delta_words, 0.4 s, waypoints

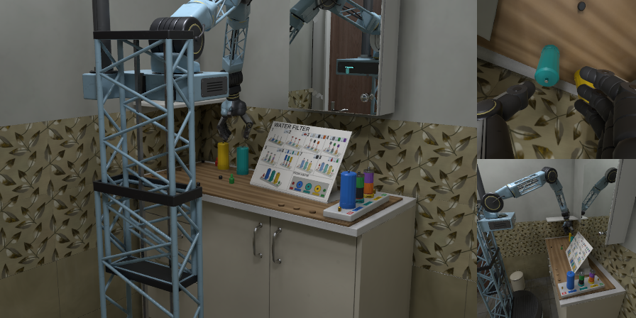R -11 429 2615, 8 96 27, -97 1 26, 66, tips 0 -46 176, 30 43 178, 0 44 178, -30 43 178. Base. Camera 1493, 0 20 98, 100 0 0

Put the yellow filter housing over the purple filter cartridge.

R left 21 down 5 away 58 tipaway 2 ccw 29 open 1t500500500i500500500m500500500r500500500 B500500500
